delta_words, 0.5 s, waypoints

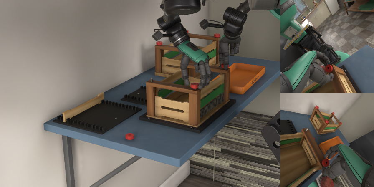R 298 508 1661, 0 100 0, 4 0 100, 36, tips 15 21 124, 24 72 125, 6 73 125, -10 41 66, -22 39 59. L 163 507 1451, 1 100 0, -83 0 56, 36, tips 15 -21 124, 24 -72 125, 6 -72 125, -10 -40 66, -22 -39 60. Base. Camera 667, -1 35 94, 100 3 0

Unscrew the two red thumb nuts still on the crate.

R right 1 down 1 near 1 ccw 1 close 16t501513498i500490498m500491498r500500500l500500499 L left 1 up 1 near 2 tipaway 0 close 15t500487498i499507499m500509498r500500499l501500499 B500500500
